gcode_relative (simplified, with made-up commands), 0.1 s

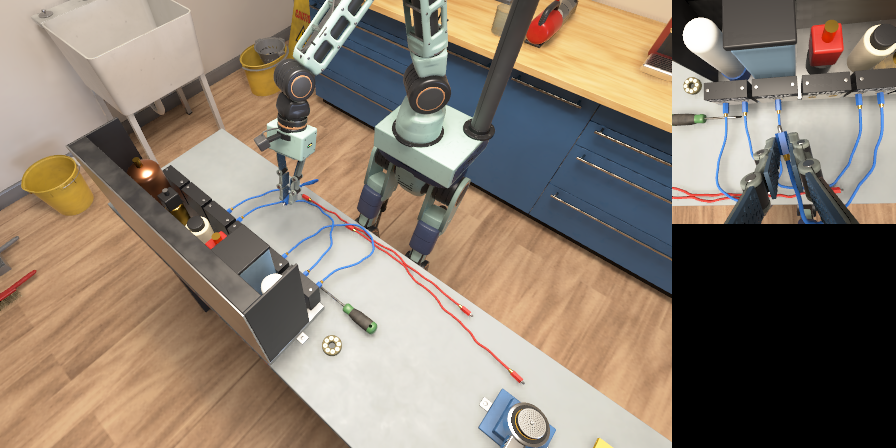R 462 -90 236, 28 6 -96, 20 -98 -1, 13. Base. Camera 831 409 976, -42 -39 -82, -66 75 -2

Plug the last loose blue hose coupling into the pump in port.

G91 G1 X-3.1 Y-8.1 Z-18.6 A0.0 B0.6 C-1.1 S0.0
